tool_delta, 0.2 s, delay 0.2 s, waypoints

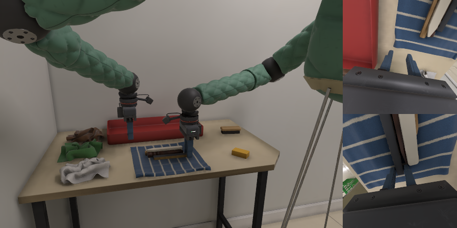R 65 401 849, 0 100 0, -21 0 98, 24. L -165 346 901, 0 100 0, 22 0 -98, 36. Base. Camera 417, 0 28 96, 100 0 0

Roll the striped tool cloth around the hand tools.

R500500498500500500500 L500500500500501501500 B500500500
